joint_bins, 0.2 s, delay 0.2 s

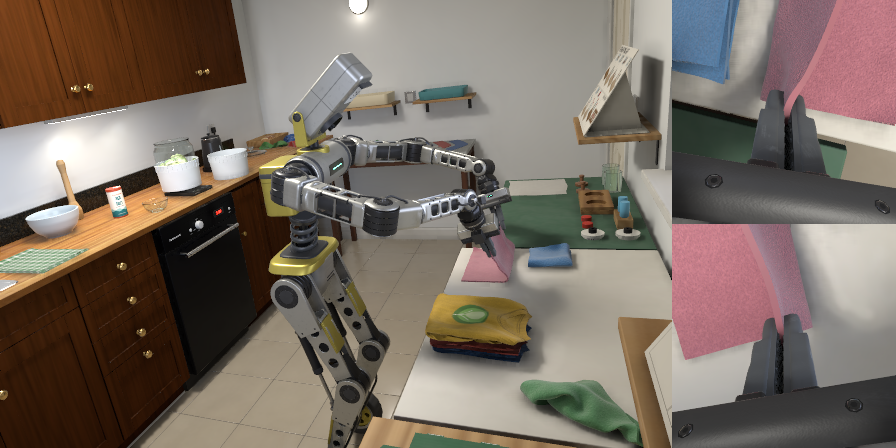R joints 76 17 -88 76 73 -58 -30, 558 13 895, 29 34 -89, 95 -4 30, 3. L joints 74 48 -86 76 95 -57 -73, 570 243 892, 27 -36 -90, -95 5 -30, 3. Torso joints 430. Base. Camera 702 -1428 1501, -38 87 -31, 93 35 -14

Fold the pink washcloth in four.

123 132 123 142 104 134 146 0 119 138 127 144 115 148 135 0 128 128 128 128
